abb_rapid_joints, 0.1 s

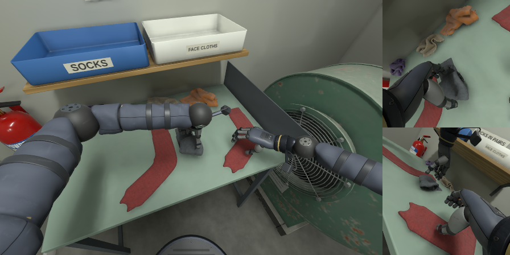R joints 39 68 -66 104 133 -20 -75, 503 -210 858, 26 39 -88, 50 73 47, 62, tips 15 8 124, 21 85 125, 4 85 125, -12 86 122, -28 88 109. L joints 78 13 -93 94 49 -92 105, 527 -10 880, -12 -6 -99, -92 -38 14, 80, tips 15 1 125, 21 -95 126, 4 -95 125, -12 -95 121, -28 -95 107. Torso joints 691. Base. Head 0 49. Camera 128 0 1400, 66 0 -75, 0 -100 0
T_ROB_R: MoveAbsJ [39.1,68.0,-65.9,103.7,133.5,-19.9,-74.6], vmax, fine, tool0;
T_ROB_R: g_MoveTo 62.1;
T_ROB_R: Set_thumb [15.2,8.0,124.3];
T_ROB_R: Set_index [20.8,85.1,125.0];
T_ROB_R: Set_middle [4.1,85.2,125.2];
T_ROB_R: Set_ring [-12.2,85.8,121.9];
T_ROB_R: Set_little [-27.8,87.8,109.4];
T_ROB_L: MoveAbsJ [77.6,12.8,-93.4,93.9,49.2,-92.1,105.2], vmax, fine, tool0;
T_ROB_L: g_MoveTo 80.3;
T_ROB_L: Set_thumb [14.8,0.8,124.6];
T_ROB_L: Set_index [21.0,-94.5,125.5];
T_ROB_L: Set_middle [3.7,-94.5,125.4];
T_ROB_L: Set_ring [-12.4,-94.8,121.4];
T_ROB_L: Set_little [-28.0,-95.4,106.9];
Set_torso [691.2];
Set_base [0.0,0.0,0.0];
Set_head [0.0,48.6];

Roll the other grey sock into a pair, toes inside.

T_ROB_R: MoveAbsJ [39.3,68.0,-65.9,103.7,133.4,-19.9,-74.4], vmax, fine, tool0;
T_ROB_R: g_MoveTo 61.8;
T_ROB_R: Set_thumb [15.3,7.3,124.7];
T_ROB_R: Set_ring [-12.1,86.4,121.8];
T_ROB_R: Set_little [-27.7,88.0,109.4];
T_ROB_L: MoveAbsJ [78.8,11.2,-96.6,97.6,43.8,-95.6,110.0], vmax, fine, tool0;
T_ROB_L: g_MoveTo 80.7;
T_ROB_L: Set_thumb [15.0,1.4,124.4];
T_ROB_L: Set_index [20.8,-94.8,125.6];
T_ROB_L: Set_middle [3.6,-94.3,125.4];
T_ROB_L: Set_little [-27.9,-95.6,106.9];
Set_head [0.1,48.5];
